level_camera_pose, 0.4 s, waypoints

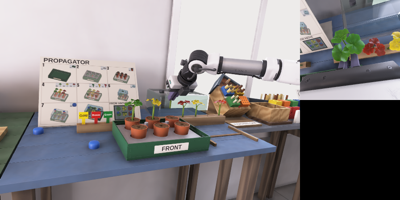R 108 165 850, -27 71 65, 93 1 38, 6. Base. Camera 301, 2 21 98, 100 -8 0
R527541463473571565593501538006 B500500500

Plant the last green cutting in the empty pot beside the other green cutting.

R519522449473571565593501538006
